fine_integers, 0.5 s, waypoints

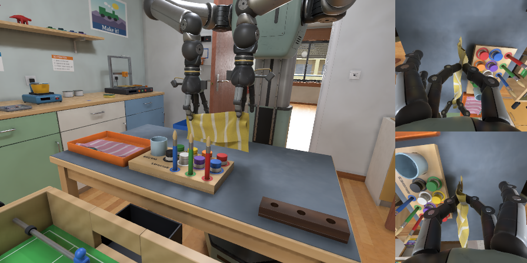R 469 -107 148, 1 2 -100, -99 -15 -1, 0, tips 0 -10 146, 23 77 145, 0 8 148, -23 87 141. L 443 75 186, 0 1 -100, 99 17 1, 0, tips 0 11 146, 23 -78 145, 0 -6 147, -23 -78 145. Base. Camera 1081 367 318, -77 -56 -29, -60 80 2
46907,-10706,14841,-23665,20299,84,10,0,-950,14553,2303,7729,14524,0,830,14783,-2303,8700,14128,44333,7537,18550,-20206,-24034,-124,0,0,1079,14597,2303,-7785,14477,0,-645,14718,-2303,-7761,14496,0,0,0

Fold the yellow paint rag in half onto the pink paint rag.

47979,-15512,14841,-23677,20313,55,0,0,847,13694,2303,7746,14555,0,-2016,13206,-2303,8691,14134,45406,2731,18550,-20229,-24064,-113,0,0,-865,13621,2303,-7977,14464,0,1990,13258,-2303,-7725,14511,1,11,1
